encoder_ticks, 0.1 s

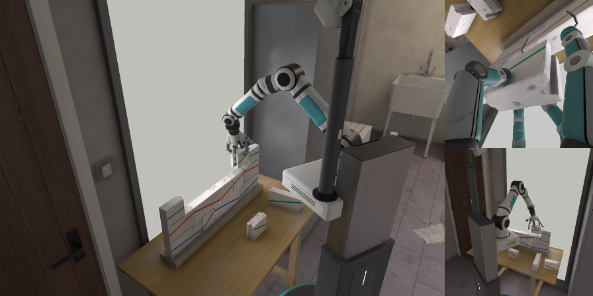R joints -25 41 92 -26 48 15, 629 174 337, 16 -29 -95, 89 47 1, 44, tips 0 -32 145, 89 -29 145, 16 24 145, -17 24 145, -94 -31 143. Torso joints 836. Base. Camera -742 904 1141, 81 -37 -45, -43 -90 -3
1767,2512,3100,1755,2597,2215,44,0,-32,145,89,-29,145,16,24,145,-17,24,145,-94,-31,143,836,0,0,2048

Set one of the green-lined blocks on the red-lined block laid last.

1772,2522,3098,1751,2587,2209,29,0,-5,131,89,-29,145,13,1,135,-14,0,134,-94,-31,144,836,0,0,2048
